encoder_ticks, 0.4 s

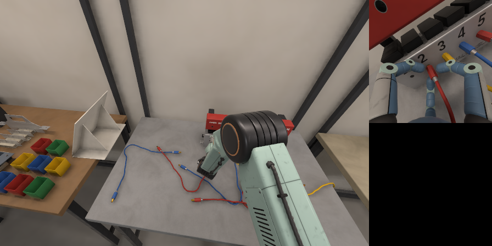R joints -22 50 109 -138 57 -49, 637 117 921, 90 -23 -37, -43 -49 -76, 27, tips 0 -21 133, 18 11 133, -18 11 133. Torso joints 305. Base. Camera 53 222 1565, 75 11 -66, 14 -99 0
1799,2617,3285,479,2700,1492,27,0,-21,133,18,11,133,-18,11,133,305,0,0,2048

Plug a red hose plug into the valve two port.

1794,2618,3312,477,2720,1511,13,0,-17,132,12,7,133,-12,7,133,305,0,0,2048
